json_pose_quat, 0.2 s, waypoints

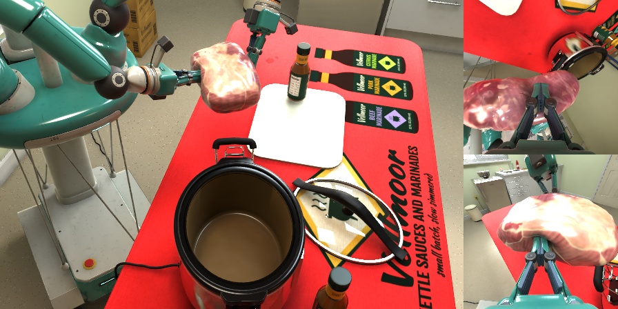R 403 286 306, -9 94 -32, 100 9 -1, 0. L 434 424 316, 34 -52 -78, 91 -4 42, 0. Camera 1233 -159 970, -59 40 -70, 53 85 3
{"right": {"position": [0.403, 0.286, 0.306], "rotation": [0.434, -0.551, -0.595, -0.392], "gripper": 0.000}, "left": {"position": [0.434, 0.424, 0.316], "rotation": [0.327, 0.720, 0.611, -0.043], "gripper": 0.000}}

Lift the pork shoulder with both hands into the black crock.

{"right": {"position": [0.431, 0.281, 0.323], "rotation": [0.444, -0.540, -0.588, -0.407]}, "left": {"position": [0.460, 0.397, 0.325], "rotation": [0.337, 0.718, 0.607, -0.058]}}
